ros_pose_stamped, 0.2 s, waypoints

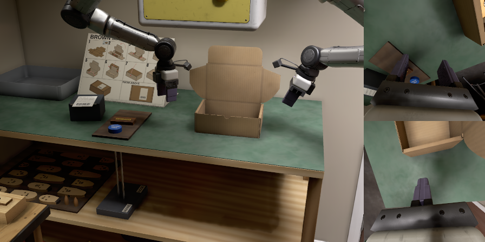R 335 -221 971, -2 42 -91, 100 3 0, 0. L 321 220 957, 0 0 -100, -71 -70 0, 67. Base. Camera -1067 -268 1468, 88 27 -39, 29 -96 -1
right_pose: {position: {x: 0.3346, y: -0.2213, z: 0.9715}, orientation: {x: -0.679, y: -0.702, z: -0.150, w: 0.157}}
right_gripper: {position: 0.0000}
left_pose: {position: {x: 0.3210, y: 0.2195, z: 0.9574}, orientation: {x: 0.923, y: -0.385, z: 0.000, w: 0.000}}
left_gripper: {position: 0.0668}
base: {forward: 0.0000, left: 0.0000, turn_left: 0.000}

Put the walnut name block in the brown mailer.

right_pose: {position: {x: 0.3339, y: -0.2211, z: 0.9710}, orientation: {x: -0.680, y: -0.700, z: -0.150, w: 0.156}}
left_pose: {position: {x: 0.2840, y: 0.3286, z: 0.9339}, orientation: {x: 0.819, y: -0.574, z: -0.001, w: 0.000}}
base: {forward: 0.0001, left: 0.0001, turn_left: -0.001}
